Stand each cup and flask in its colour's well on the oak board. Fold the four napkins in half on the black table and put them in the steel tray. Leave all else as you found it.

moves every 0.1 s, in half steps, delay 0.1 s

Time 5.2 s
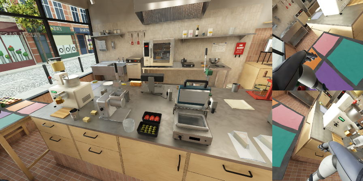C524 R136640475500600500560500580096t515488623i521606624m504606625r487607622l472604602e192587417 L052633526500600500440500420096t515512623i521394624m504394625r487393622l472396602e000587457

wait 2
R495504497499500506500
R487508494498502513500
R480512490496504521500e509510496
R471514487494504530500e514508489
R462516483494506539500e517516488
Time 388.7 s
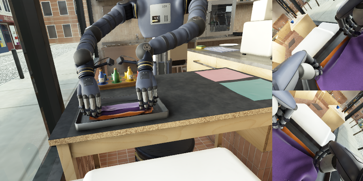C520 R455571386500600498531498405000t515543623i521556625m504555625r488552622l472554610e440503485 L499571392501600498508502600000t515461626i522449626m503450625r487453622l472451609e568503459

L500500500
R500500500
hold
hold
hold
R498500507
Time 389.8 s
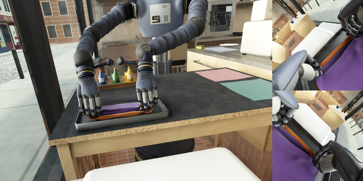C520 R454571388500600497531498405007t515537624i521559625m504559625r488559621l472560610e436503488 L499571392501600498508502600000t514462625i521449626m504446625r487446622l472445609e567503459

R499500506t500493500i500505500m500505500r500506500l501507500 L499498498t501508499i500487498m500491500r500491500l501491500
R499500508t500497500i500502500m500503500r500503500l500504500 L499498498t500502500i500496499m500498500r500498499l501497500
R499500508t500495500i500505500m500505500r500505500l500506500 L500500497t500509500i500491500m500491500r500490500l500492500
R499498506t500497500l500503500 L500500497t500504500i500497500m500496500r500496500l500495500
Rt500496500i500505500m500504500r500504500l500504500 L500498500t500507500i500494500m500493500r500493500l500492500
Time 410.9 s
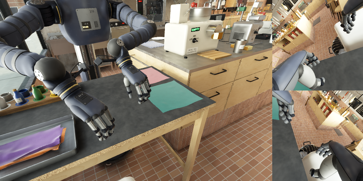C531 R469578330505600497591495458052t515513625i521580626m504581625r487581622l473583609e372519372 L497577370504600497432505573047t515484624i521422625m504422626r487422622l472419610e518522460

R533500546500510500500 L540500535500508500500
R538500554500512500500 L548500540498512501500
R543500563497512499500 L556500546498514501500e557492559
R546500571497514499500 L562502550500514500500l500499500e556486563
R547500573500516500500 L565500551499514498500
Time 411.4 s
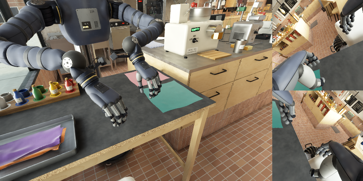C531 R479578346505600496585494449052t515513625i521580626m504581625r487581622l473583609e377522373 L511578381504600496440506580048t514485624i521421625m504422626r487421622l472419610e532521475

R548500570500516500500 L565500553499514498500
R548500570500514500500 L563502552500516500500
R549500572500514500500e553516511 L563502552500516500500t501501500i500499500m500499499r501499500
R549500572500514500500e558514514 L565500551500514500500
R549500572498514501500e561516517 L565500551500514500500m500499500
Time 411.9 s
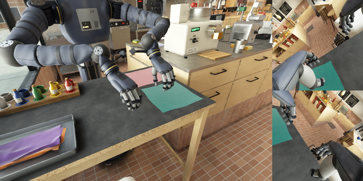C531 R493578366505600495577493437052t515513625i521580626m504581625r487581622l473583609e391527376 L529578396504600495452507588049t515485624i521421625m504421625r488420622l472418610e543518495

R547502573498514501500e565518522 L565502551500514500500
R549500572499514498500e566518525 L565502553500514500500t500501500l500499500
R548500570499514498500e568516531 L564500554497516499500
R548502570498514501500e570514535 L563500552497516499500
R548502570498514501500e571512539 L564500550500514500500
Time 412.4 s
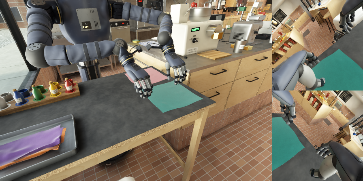C531 R506578386504600493568492427052t515513625i521580626m504581625r487581622l473583609e409532384 L547578410504600493466508594051t515486624i521421625m504420625r488420622l472418610e548513514

R546502571500514500500e568510542 L562502550500514500500i500499500m500499500
R542500564500514500500 L556500546500512500500
R536500555500512500500 L548500540500510500500
R530500544500510500500 L539502533500510500500
R523500536499506498500 L531500523500508500500
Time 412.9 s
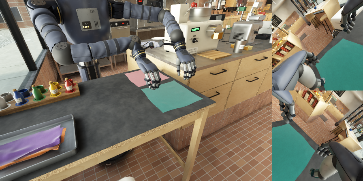C531 R517579402503600493558492419052t515513625i521580626m504581625r487581622l473583609e425534395 L561579422503600492477508597052t515486624i521420625m504419625r488420622l472418610e549508526

R517500524499504498500e525494517 L522500515500504500500
R510500516500504500500e519486506 L512500511500504500500
L506500506e501490504
R501500502
hold
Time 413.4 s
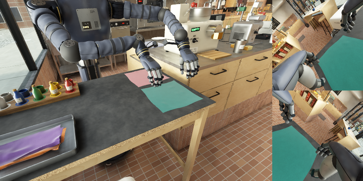C531 R519579406504600492556491417052t515513625i521580626m504581625r487581622l473583609e429533398 L565578425503600492480509598052t515486624i521420625m504419625r488420622l472418610e549507527

hold
R500506500 L497506499
R500514500e501492497 L497514499
R500524500e505486496 L497524499
R501528497e504496501 L497530497
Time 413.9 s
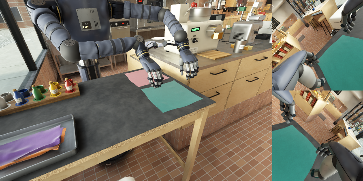C531 R520582406503600492556491418052t515513625i521580626m504581625r487581622l473583609e430531397 L564581425503600492479508598052t515486624i521420625m504419625r488420622l472418610e549507526

R502534499 L497534497
R502536499 L497536497
R502536499 L495538498
R502536499 L495536498499498498500
R501534497 L494532496
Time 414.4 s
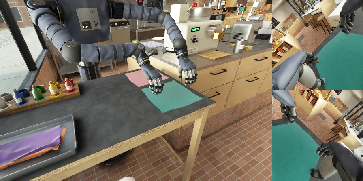C531 R520592406503600492556492418052t515513625i521580626m504581625r487581622l473583609e430535400 L563592424503600492479509597052t515486624i521420625m504419625r488420622l472418610e548512523

R501528497 L497528497
R500524500 L497524499
R499518503 L497516499
R500512500 L500512500
R500510500 L500512500
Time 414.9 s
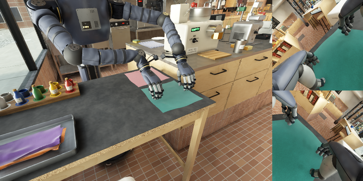C531 R520598405503600492556492418052t515513625i521580626m504581625r487581622l473583609e429538402 L563598423504600492479509597052t515486624i521420625m504419625r488420622l472418610e547515521

R500510500 L500512500
R500510500 L500508500
R498508501 L500506500
R498506501 L498506501
hold
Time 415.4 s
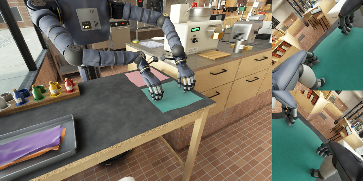C531 R521600406504600492556491418051t515514625i521580626m504581625r487581622l473583609e429539403 L563600423504600492479509597052t515486624i521420625m504419625r488420622l472418610e547517521

hold
hold
R501504497 L501502497
R502504493 L502502495
R503504490 L505502490
R504504486 L506502487
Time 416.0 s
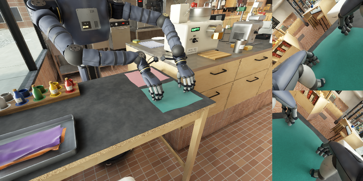C531 R521600405504600492556492418054t515512625i521580626m504581625r487581622l473583609e430538403 L563600423504600492479509597054t515488624i521420625m504419625r488420622l472418610e547517520

R505504483t500501499 L507504485500500500500
R506504481t500503499 L507504485
R506504481t499505499 L507504483500500500500
R506504481500500500500t499505500 L509504482t500494501
R507504483t499505500 L509502482500500500500t500493501
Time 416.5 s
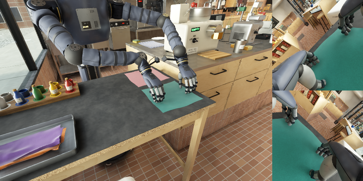C531 R522600401503600493556492418055t515510624i521580626m504581625r487581622l473583609e430538403 L564600419503600493478508597057t516492624i521420625m504419625r488420622l472418610e547517516

R507504483t499506500 L507504485t499492500
R507504483501500502500 L507504485500502500500t499493500
R507504483t499507500 L508504487
R505502483 L508504487500500500500t499494499
R504502486 L504504488t499494499
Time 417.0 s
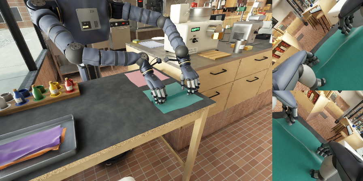C531 R524600398502600494556494418052t515514624i521580626m504581625r487581622l473583609e431537403 L566600416503600494479507598052t515487625i521420625m504419625r488420622l472418610e547517512

R503502490t500504500 L504504492
hold
Lt500497500
Rt500503501 L501502497
Lt500498500
Lt500498500
R500504500t500502500 L500502500t500499500
R499504503497500499500 L499502503497500499500
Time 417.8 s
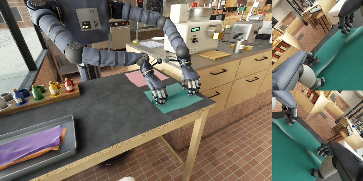C531 R524600397502600494556493418050t515515625i521580626m504581625r487581622l473583609e431537403 L566600415503600494479507598050t515485624i521420625m504419625r488420622l472418610e547518511

R498504505 L498502507
R497504510497500499500t500501499 L498502511497500499500t500500499
R495504515497500499500t501499499 L495502515t500502500
R493502517497500499500 L493502515497500499500t500504500
R493502517t501495500 L495502515t500505501
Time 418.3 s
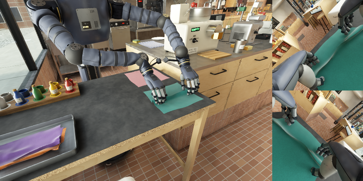C531 R523600399504600492556491418047t514519624i521580626m504581625r487581622l473583609e430538403 L565600417504600492479509597048t515482624i521420625m504419625r488420622l472418610e547518515

R493502517t501495501 L493502517t500506501
R493502517t500494501 L493502517
R493502517 L495502517t501506500
R493504515t500493500 L495504515t501506500
R494504513501500502500 L495504515503500501500t501506500
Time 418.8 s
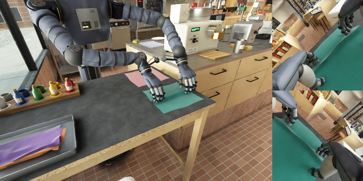C531 R521600403504600491556491418049t515516624i521580626m504581625r487581622l473583609e429539403 L564600421504600491479510597050t515485624i521420625m504419625r488420622l472418610e547517519

R496504512503500501500t500492500 L496504512e503490503
R495504510 L497504510503500501500t500506500e503492501
Rt501493501 L498504507
hold
Rt500493501
